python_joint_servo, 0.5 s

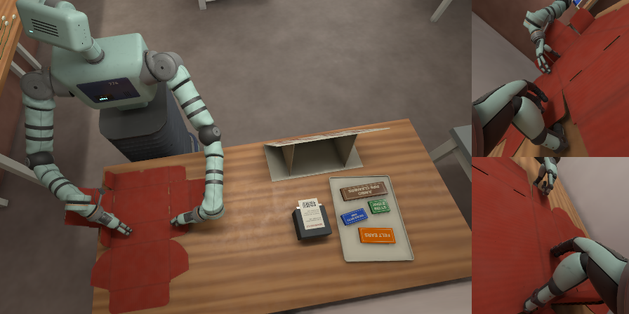R joints 47 32 -40 88 67 -70 19, 551 -78 14, 2 1 -100, 69 72 2, 81, tips 13 -11 103, 18 89 104, 4 90 105. L joints 51 32 -24 49 125 -87 -60, 585 178 9, 5 -31 -95, -12 94 -31, 30, tips 13 -10 91, 13 -69 92, 5 -37 62. Torso joints 226. Base. Camera 821 407 1053, -43 3 -90, 16 99 -4
right.servo_j([0.823, 0.554, -0.701, 1.536, 1.174, -1.215, 0.335])
right.gripper.move(0.081)
right.move_thumb(0.013, -0.011, 0.103)
right.move_index(0.018, 0.089, 0.104)
right.move_middle(0.004, 0.090, 0.105)
left.servo_j([0.899, 0.561, -0.423, 0.857, 2.174, -1.523, -1.042])
left.gripper.move(0.030)
left.move_thumb(0.013, -0.010, 0.091)
left.move_index(0.013, -0.069, 0.092)
left.move_middle(0.005, -0.037, 0.062)
torso.move(0.226)
base.move(0.000, 0.000, 0.000)

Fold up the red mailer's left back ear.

right.servo_j([0.838, 0.541, -0.716, 1.495, 1.195, -1.237, 0.329])
right.move_thumb(0.013, -0.010, 0.103)
right.move_middle(0.004, 0.090, 0.106)
left.servo_j([0.906, 0.543, -0.421, 0.861, 2.165, -1.501, -1.029])
left.gripper.move(0.031)
left.move_index(0.012, -0.070, 0.092)
